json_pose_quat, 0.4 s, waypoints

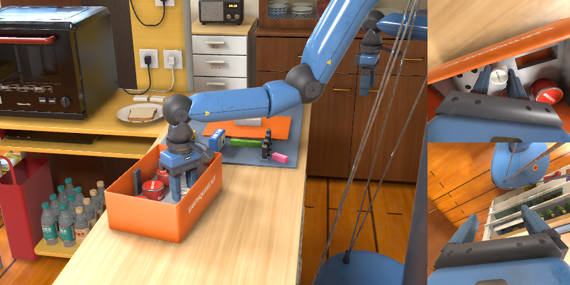R 145 -217 120, 0 0 -100, 0 100 0, 94. L 451 535 47, -1 -1 -100, 44 90 -1, 37. Base. Camera -119 1525 707, 40 -82 -42, -90 -43 -3
{"right": {"position": [0.145, -0.217, 0.120], "rotation": [0.000, 0.000, 1.000, -0.002], "gripper": 0.094}, "left": {"position": [0.451, 0.535, 0.047], "rotation": [0.002, -0.227, -0.974, 0.005], "gripper": 0.037}, "base": [0.000, 0.000, 0.000]}

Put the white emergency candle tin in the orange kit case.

{"right": {"position": [0.145, -0.218, 0.120]}, "left": {"position": [0.451, 0.535, 0.043], "rotation": [-0.002, -0.227, -0.974, 0.000], "gripper": 0.047}}
